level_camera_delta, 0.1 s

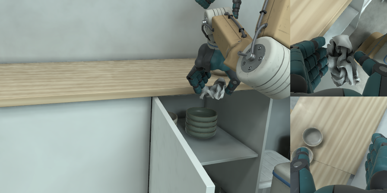R 344 -7 1448, -43 90 -6, -68 -28 67, 156, tips 0 -96 181, 43 93 184, 14 93 184, -14 93 184, -43 93 184. L 255 259 1025, 15 85 51, 85 14 -50, 72, tips 0 55 180, 43 -43 183, 14 -43 183, -14 -43 183, -43 -43 183. Camera 1164, 1 29 96, 100 -3 0

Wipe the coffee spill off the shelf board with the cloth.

R500500500i500500500m500500500r500500500l500500500 L489459529496500501485t500494500i500503500m500503500r500503500l500502500
